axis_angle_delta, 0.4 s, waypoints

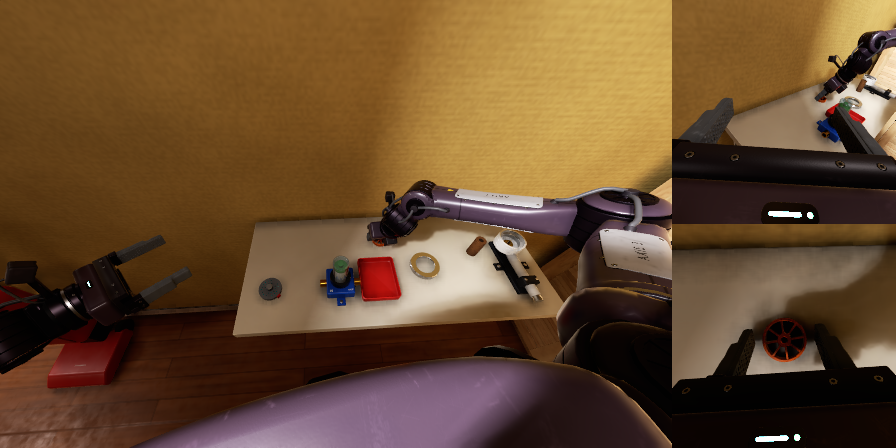R 529 -265 23, 42 -5 -91, -10 -100 0, 66. L 422 242 261, 57 -80 -17, -81 -59 8, 110. Base. Camera 128 -17 642, 61 -15 -78, -23 -97 0

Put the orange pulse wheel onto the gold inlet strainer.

right position: 0.0 0.0 0.1; rotation: 0.20 0.77 0.60 0.6; gripper: 2.6
left position: 0.0 -0.1 0.0; rotation: 0.00 -1.00 0.05 0.1
base: 0.1 0.1 0.0
